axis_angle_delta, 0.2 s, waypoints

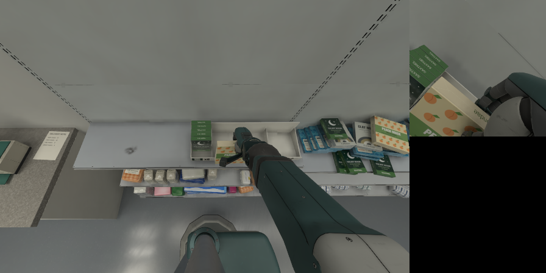R 61 484 348, 0 5 -100, 4 100 5, 20, tips 16 33 123, 21 66 125, 4 68 124. Base. Head 90 62. Camera -62 238 890, 0 47 -88, 100 0 0

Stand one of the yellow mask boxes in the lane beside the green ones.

position: 0.2 0.0 0.1; rotation: 0.08 -0.37 -0.92 0.1; gripper: 0.5; thumb: 0.2 2.1 -0.8; index: -0.1 -1.4 -0.4; middle: 0.0 -0.6 -0.2
base: 0.0 0.0 0.1
head: -0.1 0.0
